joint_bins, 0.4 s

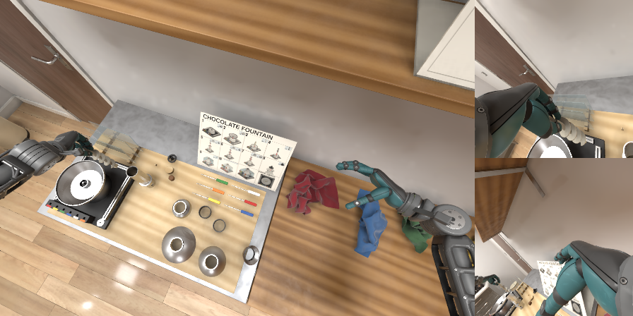R joints -38 37 27 116 117 -56 -4, 357 -309 424, -1 94 -34, 100 1 1, 96, tips 15 -12 123, 21 106 124, 4 106 125, -13 107 122. L joints 60 81 -91 93 45 -34 62, 517 547 309, 1 0 -100, -93 -36 -1, 4, tips 16 -36 124, 23 -55 125, 6 -55 126, -10 -42 59. Torso joints 646. Base. Head 0 68. Camera 217 0 984, 37 0 -93, 0 -100 0

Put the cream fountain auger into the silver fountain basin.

128 128 128 128 128 128 128 255 128 128 128 128 128 128 128 128 128 128 128 128 120 155 126 110 197 171 41 0 128 128 128 128 129 129 128 129 127 128 128 128 128 128 128 128 128 128
